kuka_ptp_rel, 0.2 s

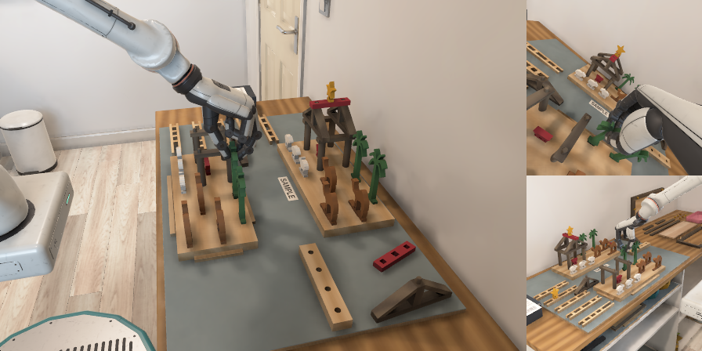R joints -4 -2 128 -16 18 7, 585 48 161, 4 -3 -100, 100 4 4, 7, tips 21 52 176, 34 80 178, 9 79 178, -14 61 79, -31 59 72. Torso joints 501. Base. Camera 472 -778 630, 18 82 -54, 97 -22 -1

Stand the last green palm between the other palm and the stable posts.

PTP_REL {A1 0.09, A2 0.38, A3 0.15, A4 -0.02, A5 -0.62, A6 0.29}
GRIP(0.0)
SET_thumb({thumb_x -1.2, thumb_y -0.1, thumb_z -0.7})
SET_middle({middle_x -0.1, middle_y -1.5, middle_z -0.6})
